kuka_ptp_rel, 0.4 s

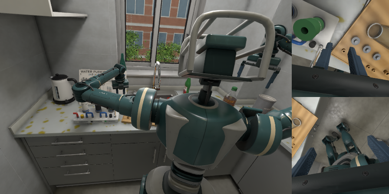R joints 162 53 -112 107 -39 113 -95, 281 -249 459, 0 0 -100, -48 -88 0, 110. L joints 87 87 -79 104 89 -92 49, 395 471 179, 9 2 -100, 53 -85 3, 34. Torso joints 393. Base. Camera -428 116 686, 85 17 -50, 24 -97 7

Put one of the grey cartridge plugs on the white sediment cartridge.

L: PTP_REL {A1 -4.85, A2 -2.68, A3 -2.59, A4 6.17, A5 -5.03, A6 9.17, A7 -5.88}
